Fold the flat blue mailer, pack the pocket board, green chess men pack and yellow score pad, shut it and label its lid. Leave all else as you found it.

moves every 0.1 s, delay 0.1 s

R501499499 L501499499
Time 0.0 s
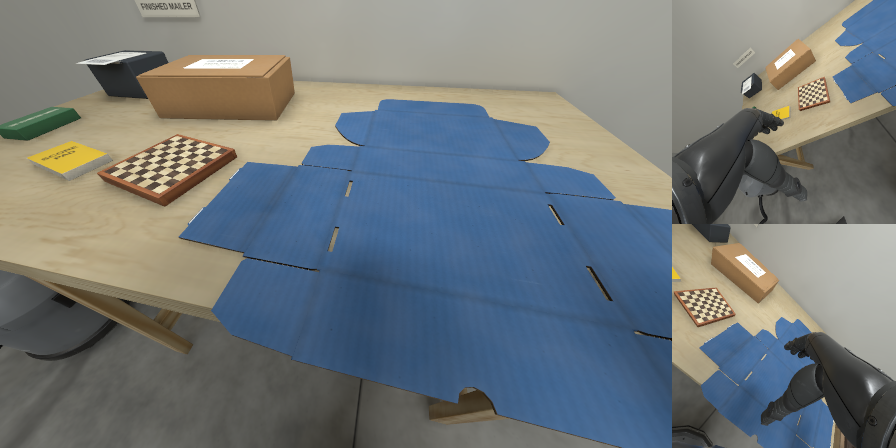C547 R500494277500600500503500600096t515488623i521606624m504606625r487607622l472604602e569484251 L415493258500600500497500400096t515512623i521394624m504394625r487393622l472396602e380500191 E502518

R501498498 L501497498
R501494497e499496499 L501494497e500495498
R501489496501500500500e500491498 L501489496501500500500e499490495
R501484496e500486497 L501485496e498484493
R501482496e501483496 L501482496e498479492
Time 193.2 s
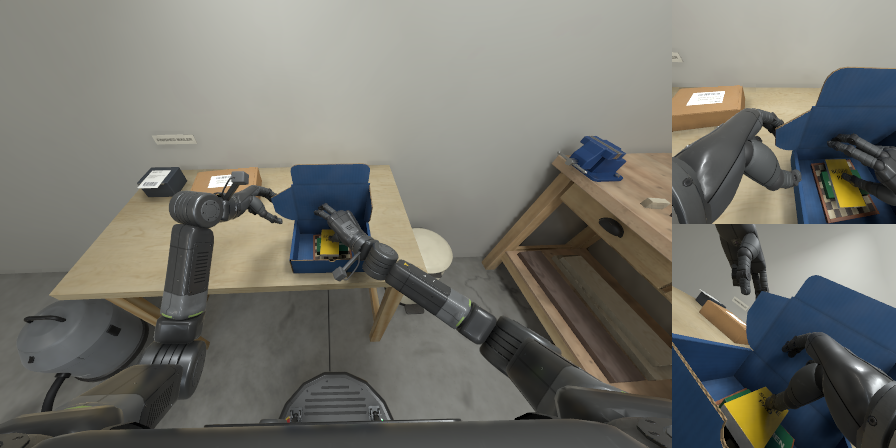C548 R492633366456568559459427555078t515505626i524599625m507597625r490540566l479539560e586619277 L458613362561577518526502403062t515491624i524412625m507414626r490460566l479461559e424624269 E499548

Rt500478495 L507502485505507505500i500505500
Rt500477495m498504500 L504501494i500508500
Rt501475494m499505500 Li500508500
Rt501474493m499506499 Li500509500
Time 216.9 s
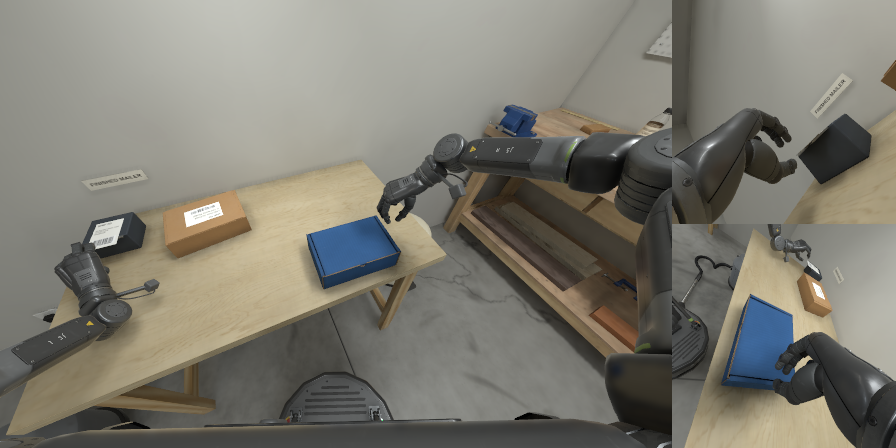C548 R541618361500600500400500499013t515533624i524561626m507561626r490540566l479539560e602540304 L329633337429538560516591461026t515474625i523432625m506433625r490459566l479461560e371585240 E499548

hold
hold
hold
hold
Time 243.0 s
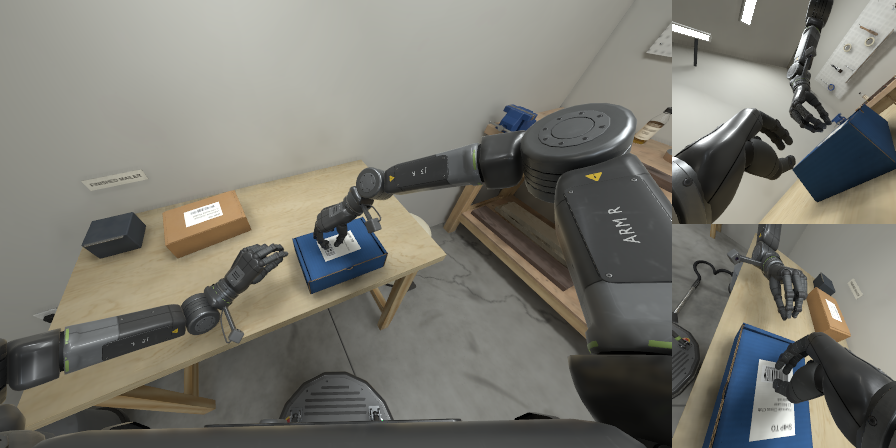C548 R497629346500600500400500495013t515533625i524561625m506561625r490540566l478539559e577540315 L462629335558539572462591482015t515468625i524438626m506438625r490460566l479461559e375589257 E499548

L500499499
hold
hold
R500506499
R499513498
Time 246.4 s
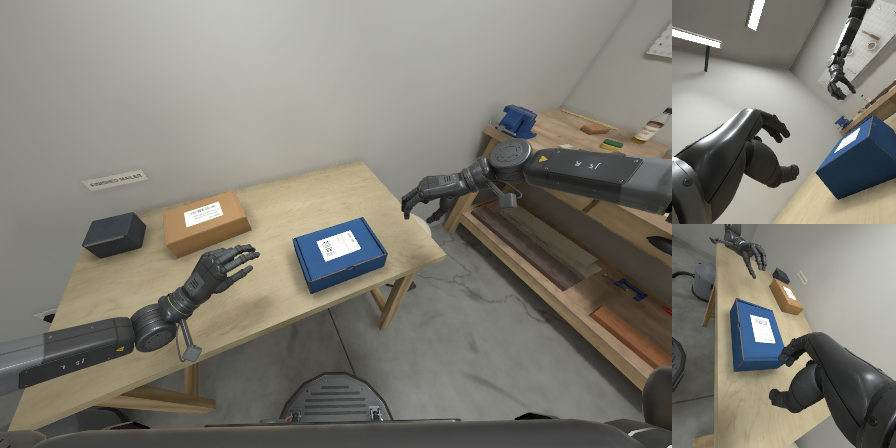C548 R555608353483599504404483521045t514517624i524577626m506577625r490540566l478539560e622541285 L447618324558539572462591482045t515483625i524423626m506423625r490460566l479461559e367573246 E499548

hold
hold
hold
hold
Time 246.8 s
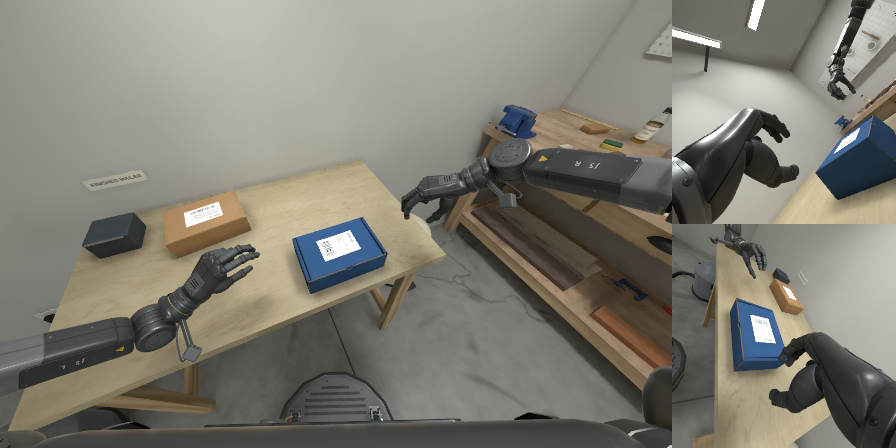C548 R555608353483599504404483521045t514517624i524577626m506577625r490540566l478539560e622541285 L447618324558539572462591482045t515483625i524423626m506423625r490460566l479461559e367573246 E499548

hold
L500499499
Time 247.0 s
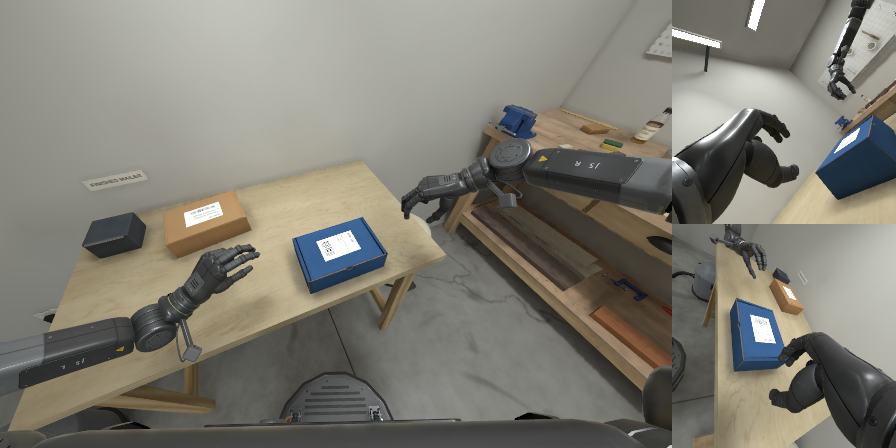C548 R555608353483599504404483521045t514517624i524577626m506577625r490540566l478539560e622541285 L447618324558539572462591482045t515483625i524423626m506423625r490460566l479461559e367573246 E499548

done
